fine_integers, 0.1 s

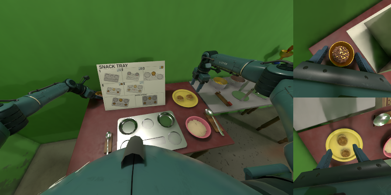R 597 -392 115, 1 1 -100, -100 -4 -1, 66. L 665 304 32, 41 -40 -82, -70 -71 -1, 87. Base. Camera 109 -8 550, 69 -7 -72, -10 -100 0
59695,-39231,11495,-22603,21609,-87,6567,66466,30431,3161,25897,-10644,8240,8704,0,0,0

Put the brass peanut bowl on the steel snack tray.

59693,-39232,11495,-22602,21610,-87,6567,66453,30440,3152,25841,-10593,8244,5153,0,3,0
